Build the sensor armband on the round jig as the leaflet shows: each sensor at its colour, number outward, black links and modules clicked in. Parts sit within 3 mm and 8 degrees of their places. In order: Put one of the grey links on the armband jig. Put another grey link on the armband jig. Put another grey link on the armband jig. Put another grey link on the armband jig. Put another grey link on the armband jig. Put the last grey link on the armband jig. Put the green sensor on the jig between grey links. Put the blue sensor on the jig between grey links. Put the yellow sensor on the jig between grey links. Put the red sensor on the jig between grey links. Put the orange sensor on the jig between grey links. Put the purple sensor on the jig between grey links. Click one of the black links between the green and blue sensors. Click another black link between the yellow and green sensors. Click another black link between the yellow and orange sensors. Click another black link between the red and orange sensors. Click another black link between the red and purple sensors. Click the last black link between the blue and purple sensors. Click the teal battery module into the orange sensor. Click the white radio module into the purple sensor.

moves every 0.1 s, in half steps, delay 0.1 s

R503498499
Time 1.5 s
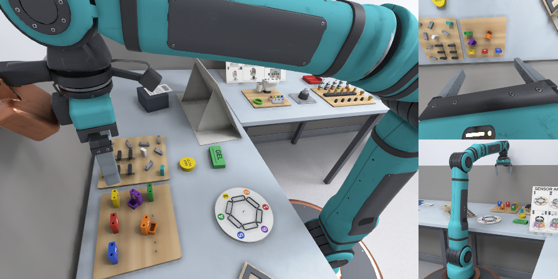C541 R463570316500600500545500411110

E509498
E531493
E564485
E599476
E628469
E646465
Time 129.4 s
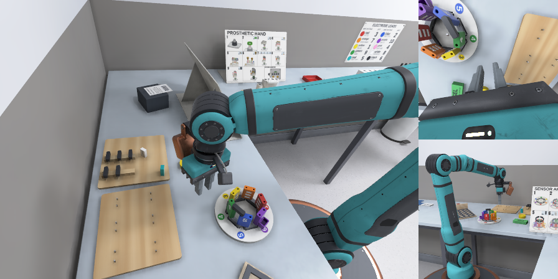C541 R504618338501600500420500440021

R342498562502528501500
R344500561502528501500
R346502560501528503500
R348506559499526502500
R353514555499526502500
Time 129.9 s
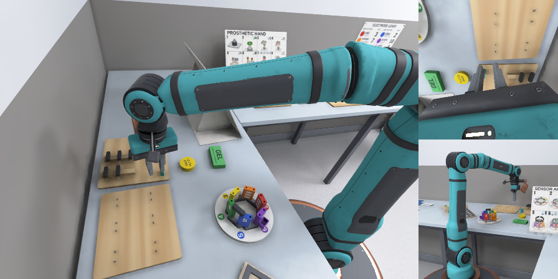C541 R471618351501600500409501458021

R364526552500524500500
R386542543502520501500
R413554534501516503500
R448552520501510502500
R476538510
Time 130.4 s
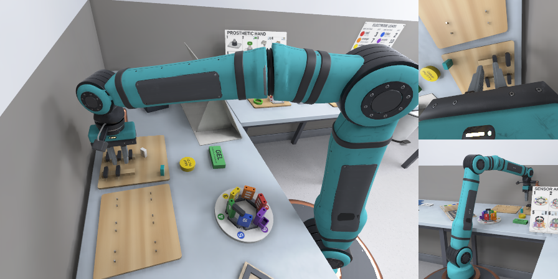C541 R444625361501600500404501473021

R493522502
hold
R502502499
R502500499
hold
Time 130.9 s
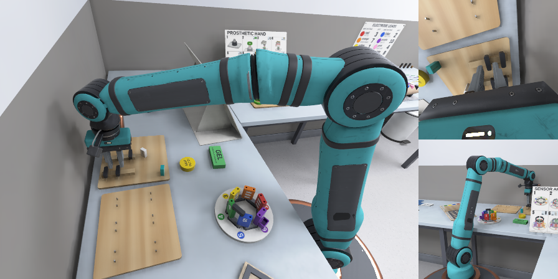C541 R440630363500600500403500475021

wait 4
R502496499
R503496497
hold
hold
hold
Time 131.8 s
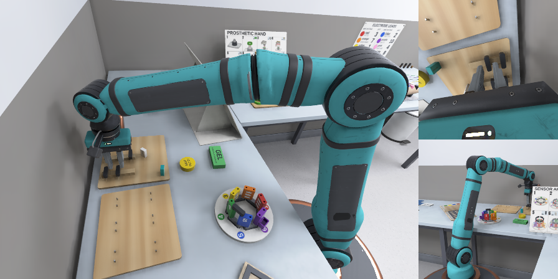C541 R440631362500600500403500475021

R502512500
R502526500
R502534500
R502528499
R504518499
hold
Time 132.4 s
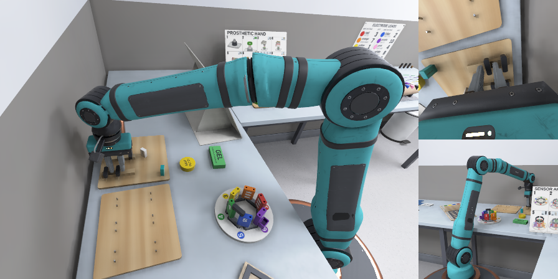C541 R440635363500600500403500475021

hold
R502498499500500500479
hold
hold
hold
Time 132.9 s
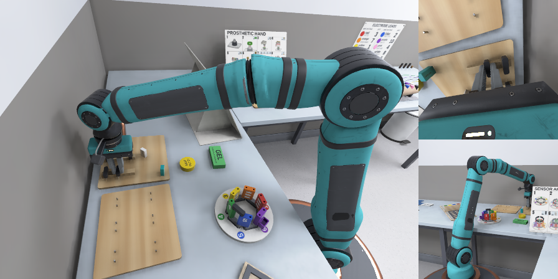C541 R441637362500600500403500475011

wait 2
R502492500
R502470499
R507444498
R529418493500504500500
R555404485500508500500
R588410477500514500500
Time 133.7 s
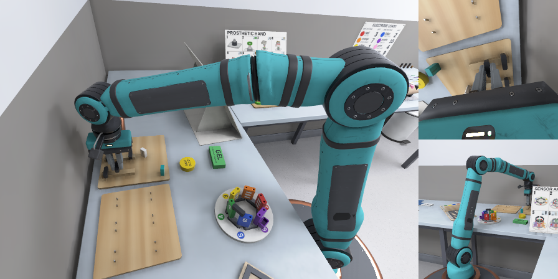C541 R441630362500600500403500476011

R614428467500518500500
R633454463500520500500
R646470460500522500500
R652484460500522500500
R656492458500524498500
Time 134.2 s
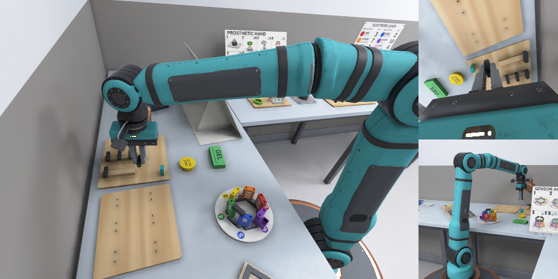C541 R464617356499600500401499488011

R656496457500524498500
R656498456500524498500
R655498458500524500500
R653500459500524500500
R650502459498524500500
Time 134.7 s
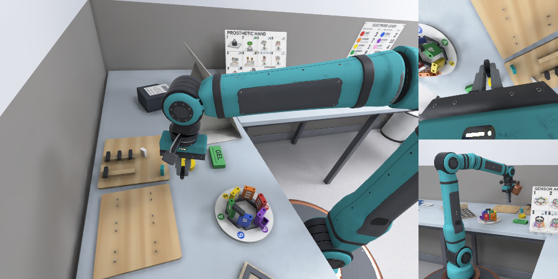C541 R496616347500600500400500506011

R643506460498522498500
R625512466500520498500
R603518473500516498500
R568520483
R539518489
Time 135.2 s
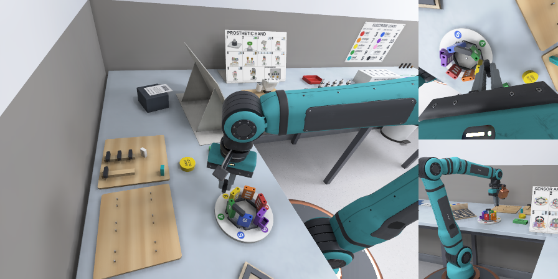C541 R525618339500600500402499522011

R518512496500502500500
R508508498
R504502501500502500500
hold
hold
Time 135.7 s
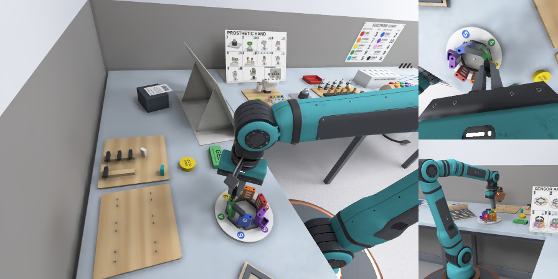C541 R530621338500600500403500524011

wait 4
R500498502
hold
hold
R502508501
R502516501
R502522501
R502520501
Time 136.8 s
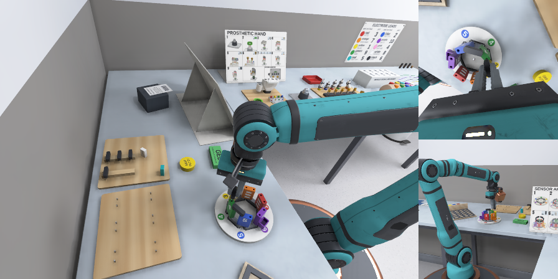C541 R530622338500600500403500524011

R502520501
R502518501
hold
hold
R502500501
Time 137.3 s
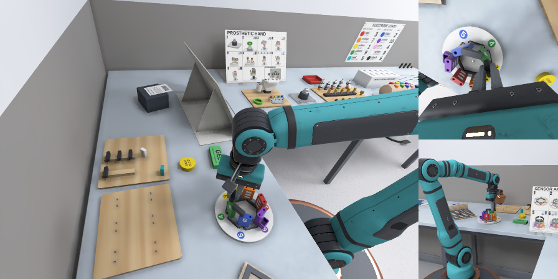C541 R530626338500600500403500524011

R502494501
R502492501
hold
hold
hold
R500496502
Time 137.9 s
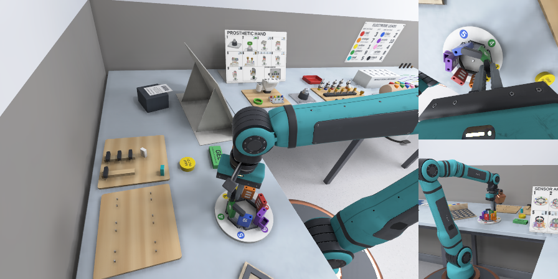C541 R530625338500600500403500524011

hold
hold
hold
R502494500
R502492500
hold
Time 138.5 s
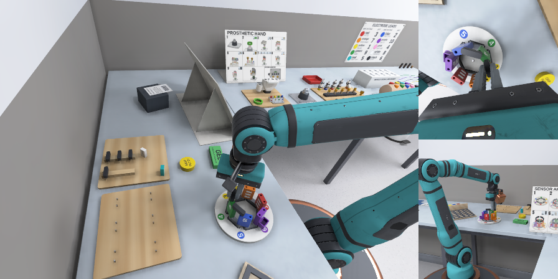C541 R530625338500600500403500524011

R502494501
hold
hold
R502504501
R502512501
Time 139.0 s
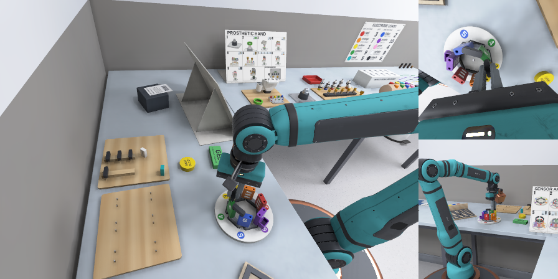C541 R530624338500600500403500524011

hold
R502506501500500500514
R502500501500500500510
hold
R500498500
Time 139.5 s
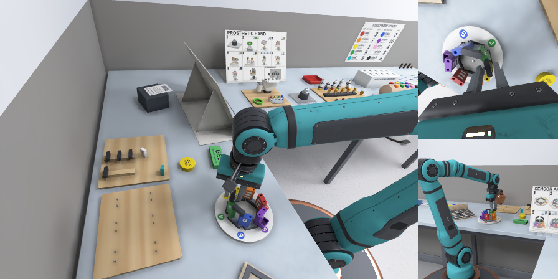C541 R530626338500600500403500524021

R500494500
R502474500
R499454502
R482450511500496500500
R456460523500492500500
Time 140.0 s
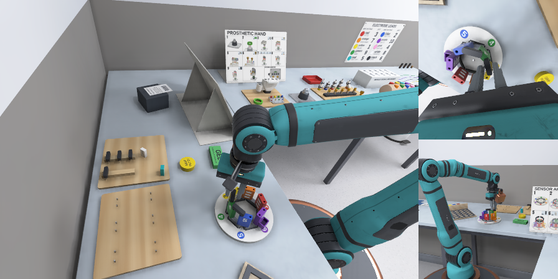C541 R530623338500600500403500524021

R416478543500486500500
R385490562500482500500
R362498574500478500500
R353500577500476500500
R350500579500474502500
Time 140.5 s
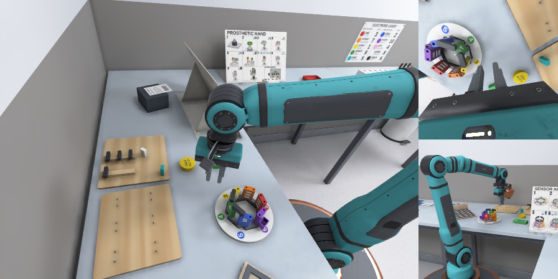C541 R512617347500600500401500515021

R352498579500476502500
R351498579502476502500
R351498579502476502500
R352502578502476502500
R355506575500476502500
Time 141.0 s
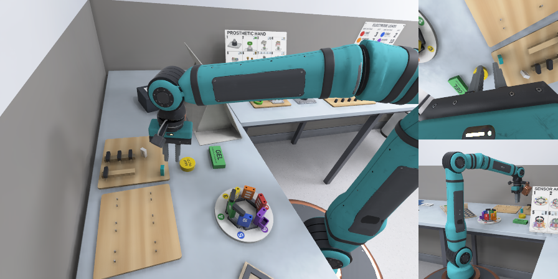C541 R480618364501600500400501497021

R363516571500476502500
R370526567500478502500
R393542558502482502500
R417554544502486500500
R452550525
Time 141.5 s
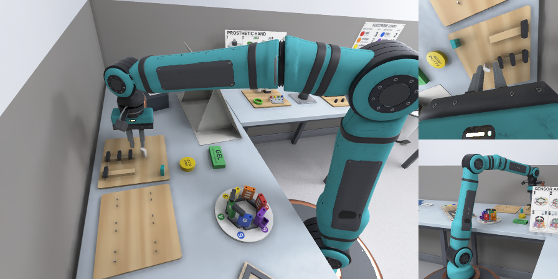C541 R452622379500600499402500480021

R477538511
R493522503
hold
hold
hold
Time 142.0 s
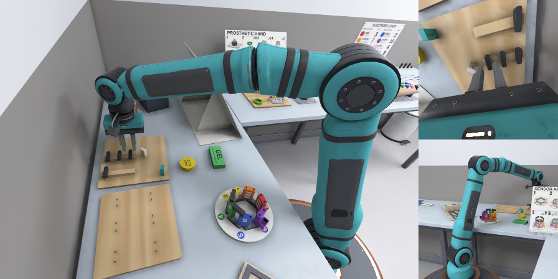C541 R445630382501600500403501477021

R502498499
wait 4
R502496499
hold
hold
R502512499500498502500
R502526499
R502534499
R500530498500498500500
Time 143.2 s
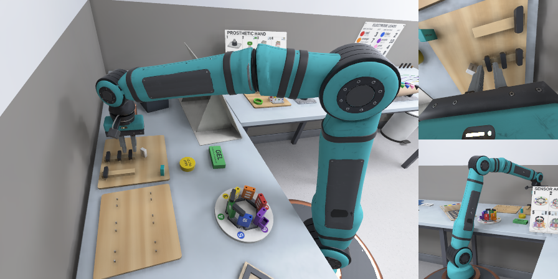C541 R445632382500600500403500476021

R502518499
R502510499
hold
R502498499500500500479
hold
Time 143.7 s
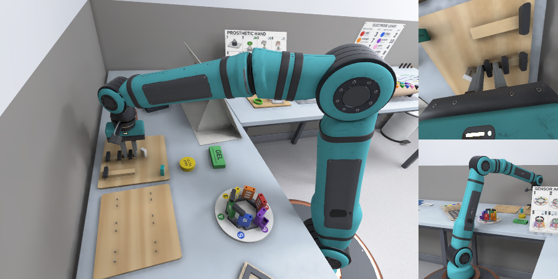C541 R445637382500600500403500475021

hold
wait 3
R502492500
R502468499
R509440498500504500500
R530412489500514500500
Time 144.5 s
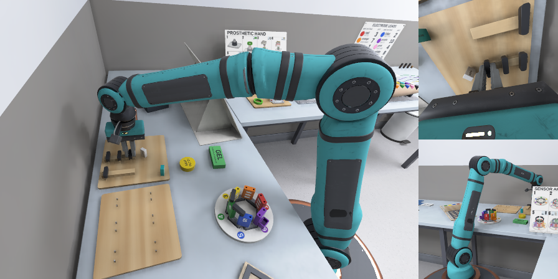C541 R445636382500600500403500475011

R557400477500526500500
R593408464500542500500
R621428453500554500500
R640456447500566500500
R650476442500570500500
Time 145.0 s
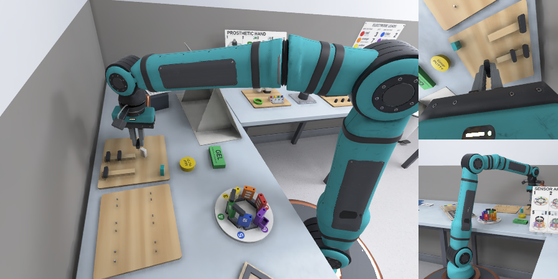C541 R460618376500600500400500501011

R657490439500574498500
R658496439500574498500
R659498439499574498500
R659498440499574498500
R660498439499574498500
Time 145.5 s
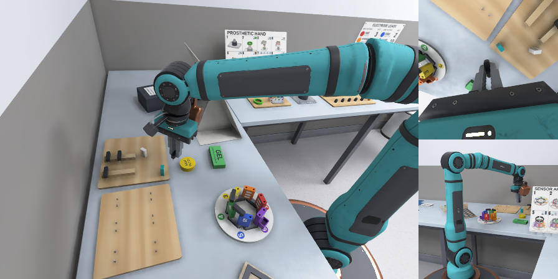C541 R493616363499600500414499552011

R660498439499574498500
R656502440499572498500
R650506443499570499500
R633512450500562500500
R610518457500552500500
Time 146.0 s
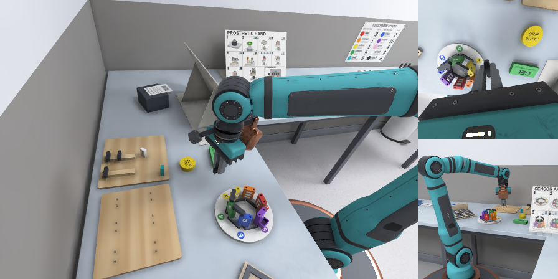C541 R522616352500600500448500586011

R576522472498536499500
R543522483499520497500
R519516494
R507510498
R504502501500502500500
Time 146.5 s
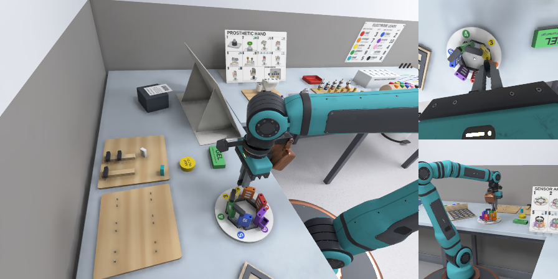C541 R537620346500600500472500596011

R502500501
hold
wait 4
R501500502
hold
hold
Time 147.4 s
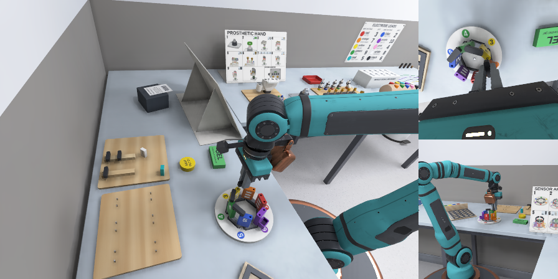C541 R538621346500600500472500596011

R499498502
hold
hold
R502506501
R502514501
R502522501
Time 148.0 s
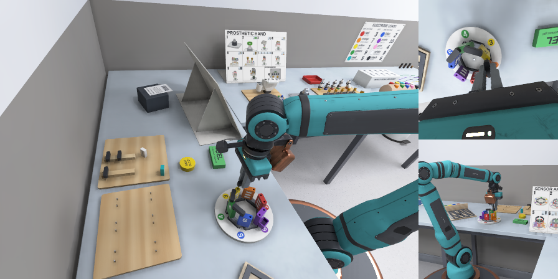C541 R537621346500600500472500596011

R502522501
R502522501
R502518501
R502512501
R502506501
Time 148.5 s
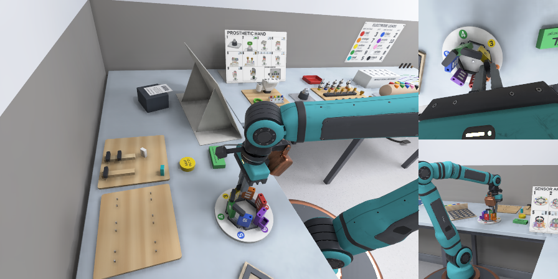C541 R538626346500600500472500596011

R502500501
R502494501
R502492501
hold
R502494501
